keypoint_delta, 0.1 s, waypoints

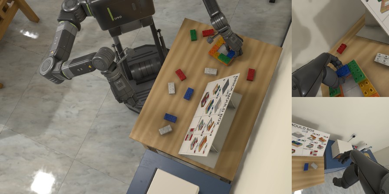R -270 1354 496, 0 100 0, 51 0 -86, 54, tips 15 12 124, 23 81 125, 6 81 125, -10 40 66, -22 39 59. L 208 1753 859, 1 100 -3, -76 3 65, 25, tips 14 -26 124, 22 -66 125, 5 -66 125, -11 -43 56, -22 -42 51. Base. Camera 1801, -14 93 34, 99 15 0

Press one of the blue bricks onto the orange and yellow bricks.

R498500501504499496500499503t500500500i500500500m500500500r500500500l500500500 L498513501512499491491500509t504465486i498520493m500517493r500500500l500500500 B500500500
